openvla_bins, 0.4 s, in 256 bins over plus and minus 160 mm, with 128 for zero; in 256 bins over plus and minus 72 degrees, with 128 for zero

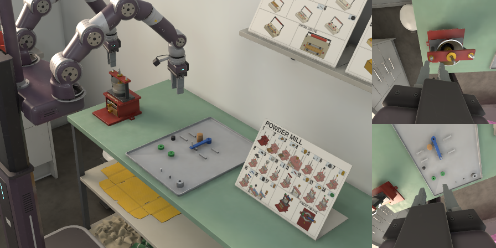R -36 -151 2417, 0 85 53, 42 48 -77, 44. L -354 -292 2743, 0 85 52, 42 48 -77, 24. Base. Camera 2276, 0 -85 -52

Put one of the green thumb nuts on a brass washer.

128 128 128 128 128 128 120 129 114 90 128 128 128 66 128 128 128
